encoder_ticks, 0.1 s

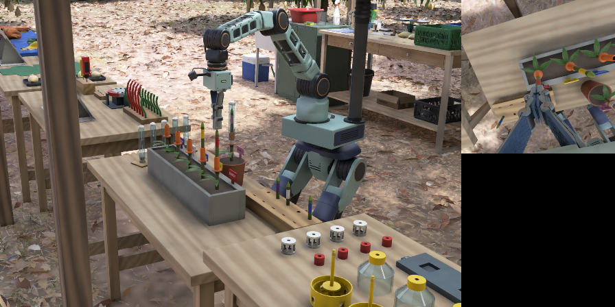R joints 3 38 19 64 -11 80 28, 618 77 1037, 0 0 -100, -25 -97 0, 0. Torso joints 305. Camera 1863 1502 1550, -64 -70 -31, -74 67 1
2082,2480,2261,2772,1920,2961,2372,0,305

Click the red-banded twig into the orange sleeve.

2081,2487,2258,2785,1919,2942,2373,0,305
